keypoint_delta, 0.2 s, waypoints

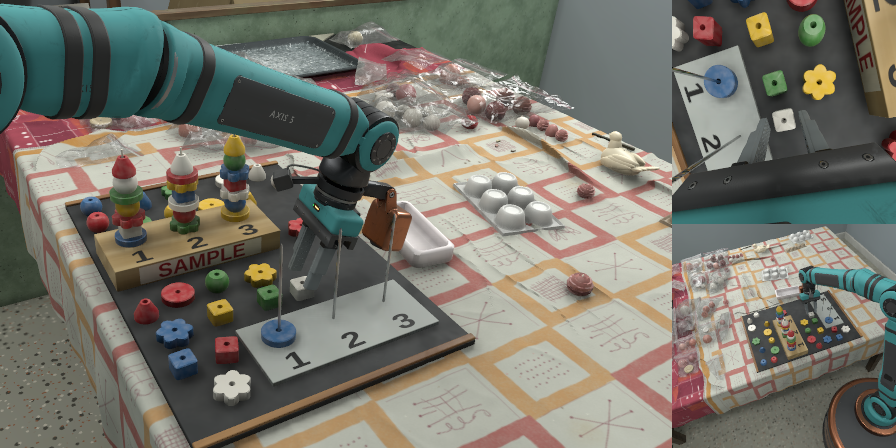R -8 587 827, -30 94 -16, -47 0 88, 41. Camera 636, 3 52 85, 100 -7 0

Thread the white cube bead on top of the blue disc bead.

R500519500501500500501500500
